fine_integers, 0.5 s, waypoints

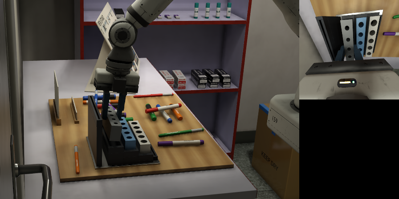R 631 -95 122, 12 4 -99, -99 2 -12, 28. Base. Camera 865 1089 630, -26 -90 -36, -97 26 4
63109,-9482,12173,-21225,21553,-911,2753,0,0,0

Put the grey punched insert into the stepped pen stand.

62770,-9679,11276,-21222,21562,-911,136,35,-9,9
